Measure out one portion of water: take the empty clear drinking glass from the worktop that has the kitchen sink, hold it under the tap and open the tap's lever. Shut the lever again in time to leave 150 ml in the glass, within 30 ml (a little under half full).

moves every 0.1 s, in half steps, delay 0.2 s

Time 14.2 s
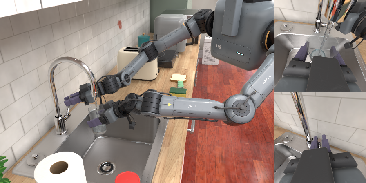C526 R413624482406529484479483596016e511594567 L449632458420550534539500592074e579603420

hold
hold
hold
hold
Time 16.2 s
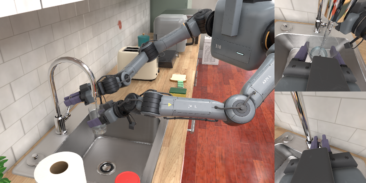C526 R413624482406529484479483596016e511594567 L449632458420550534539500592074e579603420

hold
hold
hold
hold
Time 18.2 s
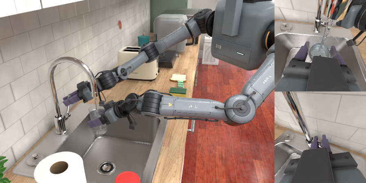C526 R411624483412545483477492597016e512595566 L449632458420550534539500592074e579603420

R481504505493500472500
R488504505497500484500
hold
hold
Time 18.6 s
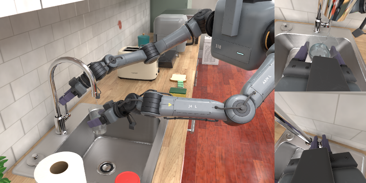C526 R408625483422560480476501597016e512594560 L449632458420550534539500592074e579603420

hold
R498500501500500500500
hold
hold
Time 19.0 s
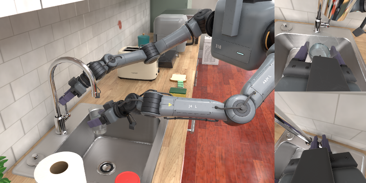C526 R408625483422560480476501597015e512594560 L449632458420550534539500592074e579603420

hold
R500500500
hold
hold
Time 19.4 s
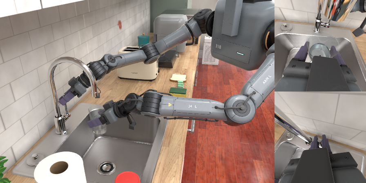C526 R408625483422560480476501597015e512594560 L449632458420550534539500592074e579603420

hold
R500500500500500500524 L514498517
L531500537
L549504556501502502500
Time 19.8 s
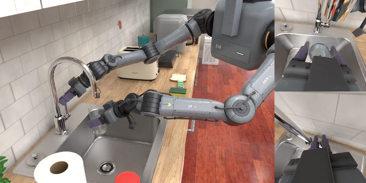C526 R408625483422560480476501597015e512594561 L450632459420550534539500592074e580604420

L560502569
L567502577500502500500
L568502579
L568502579501502502500
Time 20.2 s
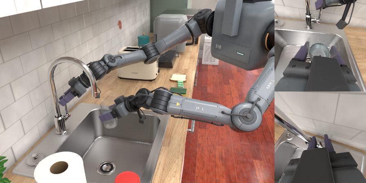C526 R408625484422560480476501597039e512594560 L463633474421550534540500592074e588612420

L569502580e532528507
L569502580500504500500
R501496502 L569502580
R512488505500502500503 L569502580
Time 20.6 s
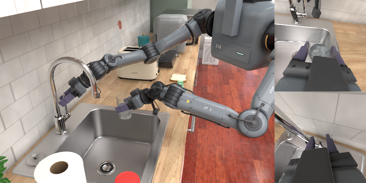C526 R408625483422560480476501597039e512594560 L479634491421550536541500591074e595619422

R527480511500502500508 L569502580
R547464516 L569500580500502500500
R562448524500500500528 L569500580e513514518
R564434533 L567500577503502500500e507510515
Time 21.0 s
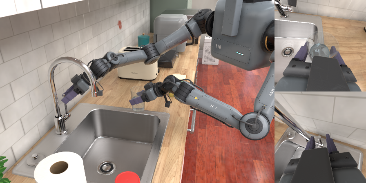C526 R414620486422560480476502597047e513597566 L495634509421550536542500591074e601624427

R557430541501500502524 L560502569
R553430545503500503500 L546506552500502500500
R547434544503500503512 L532510536
R535450533 L519516520
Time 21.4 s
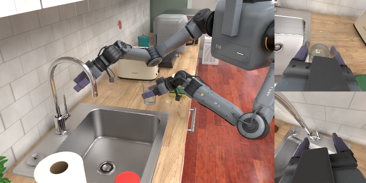C526 R428605494421558480476501597086e517604573 L508635524422550538543499590074e602626430

R525466521 L512520514
R513482513500502500500 L508524509
L506522508
L504512505
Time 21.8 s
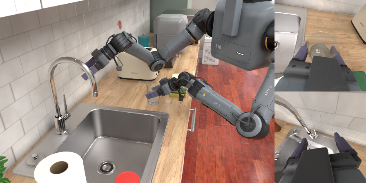C526 R434596500421558481476500597094e521609570 L511640528422550538543500590074e602627431

hold
hold
hold
L500500500500500500520
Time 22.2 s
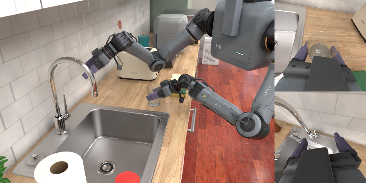C526 R433596500421558481477500597094e521609570 L512641528422550538543499590074e602627432

hold
hold
hold
hold
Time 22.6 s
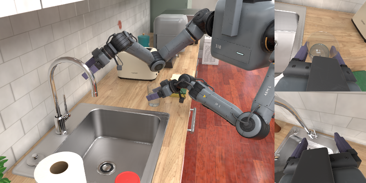C526 R433596500421558481477500597094e521609570 L512641528422550538543500590074e602627432

hold
hold
hold
L507498496
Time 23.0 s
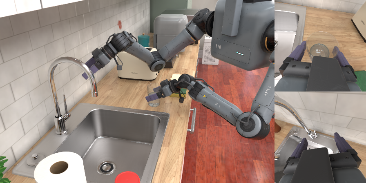C526 R433596500421558481477500597094e521609570 L512641528422550538543499590094e602627432

L522496489
L543490480
L562484469e527492454
L570474465e527488449
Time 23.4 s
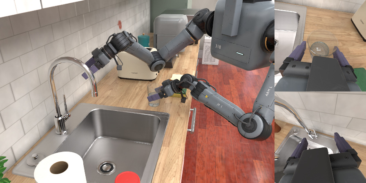C526 R433596500421558481477500597094e521609570 L517640526422550538544499590094e605627428

L568462466e524488457
L556460474e516490466
L537468482
L519480489
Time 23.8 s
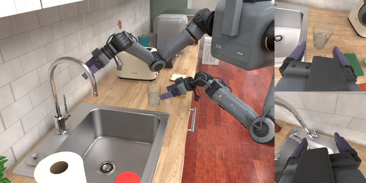C526 R434597500421558481477500597094e521609570 L532633519422550538544499590094e610624418

L507492496
hold
hold
hold
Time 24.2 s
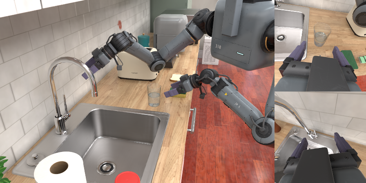C526 R433596500421558481477500597094e521609570 L534630517422550538544499590094e610624417

hold
hold
hold
hold
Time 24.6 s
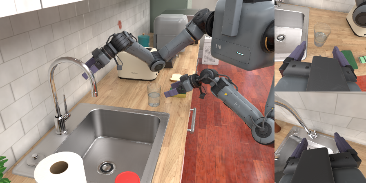C526 R433596500421558481477500597094e521609570 L534630517422550538544499590094e610624417

hold
hold
hold
hold
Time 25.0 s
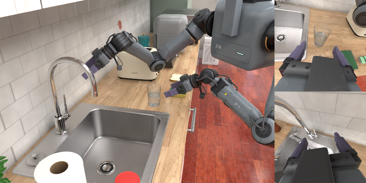C526 R433596500421558481477500597094e521609570 L534630517422550538543499590094e610624417

hold
hold
hold
hold
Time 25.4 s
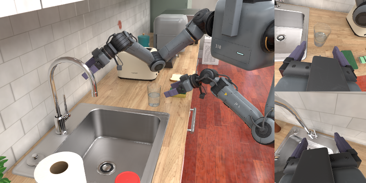C526 R433596500421558481477500597094e521609570 L534630517422550538543499590094e610624417

hold
hold
hold
hold
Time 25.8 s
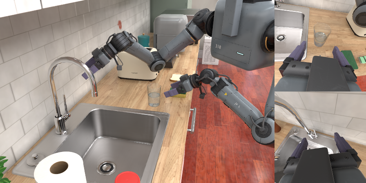C526 R433596500421558481477500597094e521609570 L534630517422550538543499590094e610624417

done
